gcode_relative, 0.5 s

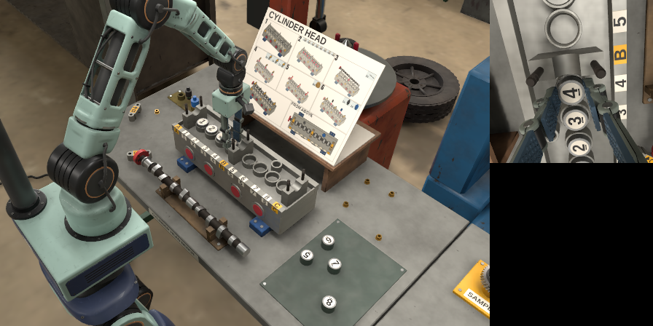R 493 78 161, 0 0 -100, -99 -16 0, 34. Base. Camera -175 -737 1120, 47 53 -71, 75 -66 0

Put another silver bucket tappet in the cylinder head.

G91 G1 X0.0 Y-0.3 Z-5.8 A0.0 B0.0 C0.0 S0.2
